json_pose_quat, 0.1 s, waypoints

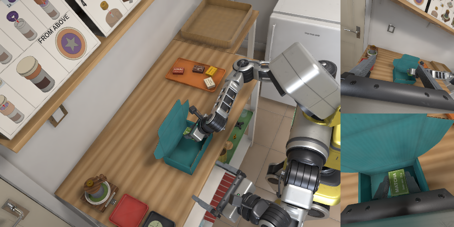R 505 63 109, 64 -9 -76, -14 -99 0, 41. L 294 363 393, 93 -30 -23, -26 -95 16, 110. Base. Camera 134 677 1203, 36 -49 -79, -90 -40 -16
{"right": {"position": [0.505, 0.063, 0.109], "rotation": [0.025, 0.937, -0.063, 0.342], "gripper": 0.041}, "left": {"position": [0.294, 0.363, 0.393], "rotation": [0.145, 0.781, -0.057, 0.605], "gripper": 0.110}, "base": [0.000, 0.000, 0.000]}

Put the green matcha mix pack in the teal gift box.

{"right": {"position": [0.520, 0.130, 0.103], "rotation": [0.016, 0.939, -0.049, 0.340], "gripper": 0.036}, "left": {"position": [0.294, 0.364, 0.393], "rotation": [0.146, 0.781, -0.057, 0.605]}}
